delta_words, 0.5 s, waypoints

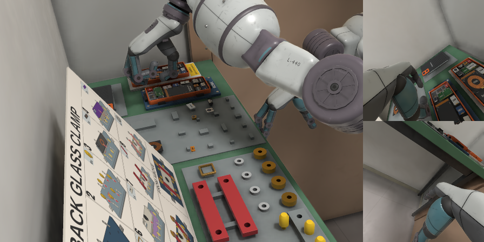R 227 731 1051, 9 100 2, -99 9 -4, 119, tips 21 -14 152, 30 130 154, 6 130 154. L -123 491 952, 2 99 -10, 97 1 25, 14, tips 24 -34 133, 26 -83 135, 9 -54 93. Base. Camera 1407, -6 54 84, 99 11 0

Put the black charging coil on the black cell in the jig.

R near 1 tipaway 0t500500500i500500500m500500500 L down 16 near 200 tipaway 6 cw 4 tipleft 1 open 11t500508500i499493500m500500500 B500500500
